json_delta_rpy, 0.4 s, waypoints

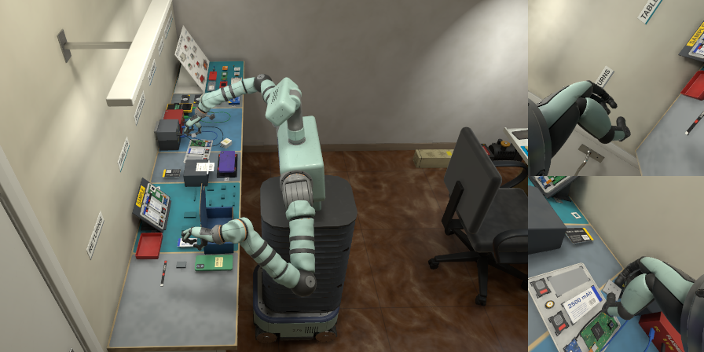R 521 -461 102, -1 8 -100, 96 28 1, 11, tips 14 23 91, 15 54 92, 6 38 53. L 430 401 271, 56 5 -83, -82 17 -54, 12, tips 15 -22 90, 14 -56 92, 6 -37 62. Base. Camera 190 1380 1450, -1 -75 -66, -100 2 0

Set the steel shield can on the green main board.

{"right": {"position": {"x": -10.9, "y": -49.8, "z": -50.0}, "rotation": {"roll": -0.3, "pitch": 0.7, "yaw": -16.0}, "grip": 0.00, "thumb": {"thumb_x": -0.1, "thumb_y": 4.2, "thumb_z": -1.4}, "index": {"index_x": 0.8, "index_y": -4.7, "index_z": -1.9}, "middle": {"middle_x": 0.0, "middle_y": 0.1, "middle_z": 0.0}}, "left": {"position": {"x": 0.5, "y": 0.4, "z": 0.1}, "thumb": {"thumb_x": 0.1, "thumb_y": -0.2, "thumb_z": 0.1}, "index": {"index_x": 0.4, "index_y": 0.8, "index_z": 0.0}, "middle": {"middle_x": 0.0, "middle_y": 0.0, "middle_z": -0.7}}, "base": {"forward": -0.6, "left": 0.1, "turn_left": 0.0}}
